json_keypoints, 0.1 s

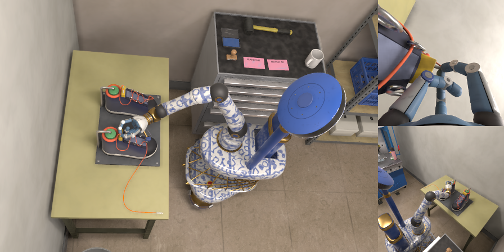R 687 151 215, 77 64 5, -2 -5 100, 16, tips 0 29 99, 8 4 136, -9 5 136. Base. Camera 627 930 1962, -14 -44 -89, -99 -2 17
{"arm": {"points": [594.9, 73.6, 209.3, 687.2, 151.5, 197.6, 686.4, 149.7, 233.1], "thumb": [0.0, 29.1, 99.2], "index": [7.5, 4.2, 136.0], "middle": [-8.5, 4.6, 135.9]}, "base": [0.0, 0.0, 0.000]}

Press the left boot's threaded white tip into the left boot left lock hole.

{"arm": {"points": [595.8, 72.9, 198.2, 687.8, 150.5, 194.4, 687.4, 149.3, 214.7], "thumb": [0.0, 23.0, 101.4], "index": [-2.6, -0.1, 128.9], "middle": [2.8, -0.2, 127.9]}}
